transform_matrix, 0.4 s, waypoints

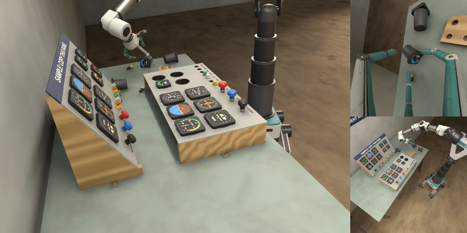R 121 -705 893, -73 14 -66, 65 -13 -75, 84, tips 0 -48 200, 42 24 199, -42 25 200. Base. Camera 1599 -413 1392, -85 -8 -53, -5 100 -8
matrix: 0.192 0.652 -0.734 0.121 0.981 -0.127 0.144 -0.705 0.001 -0.748 -0.664 0.893; gripper: 0.084; thumb: 0.000 -0.048 0.200; index: 0.042 0.024 0.199; middle: -0.042 0.025 0.200
base: 0.000 0.000 0.000

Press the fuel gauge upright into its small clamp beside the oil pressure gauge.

matrix: 0.190 0.652 -0.734 0.109 0.982 -0.126 0.143 -0.701 0.001 -0.747 -0.664 0.877; gripper: 0.085; thumb: 0.000 -0.049 0.200
